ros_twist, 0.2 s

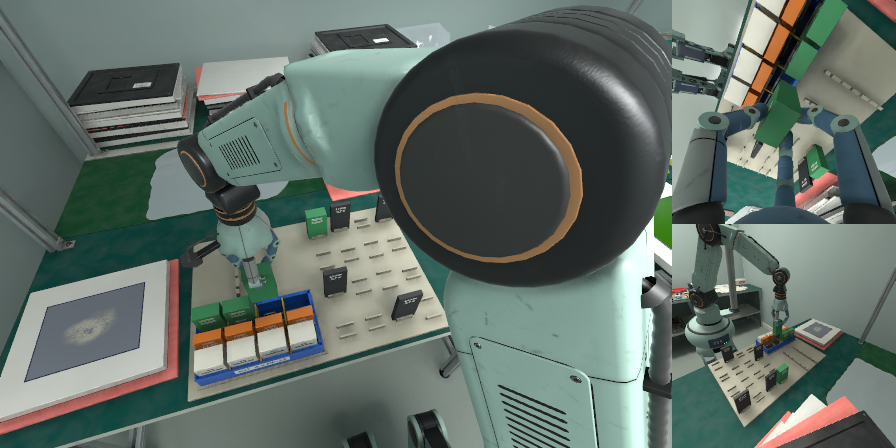R 392 253 947, -5 1 -100, 100 0 -5, 30, tips 0 -29 146, 17 12 145, -16 12 145. Base. Camera 52 190 1437, 63 -17 -75, -26 -96 0

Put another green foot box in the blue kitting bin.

twist: {linear: {x: 0.000, y: 0.001, z: -0.041}, angular: {x: 0.04, y: -0.01, z: 0.00}}
gripper: {position: 0.015}
thumb: {thumb_x: 0.000, thumb_y: 0.000, thumb_z: 0.000}
index: {index_x: 0.000, index_y: 0.000, index_z: 0.000}
middle: {middle_x: 0.000, middle_y: 0.000, middle_z: 0.000}
cmd_vel: {linear: {x: 0.000, y: 0.000}, angular: {z: 0.00}}
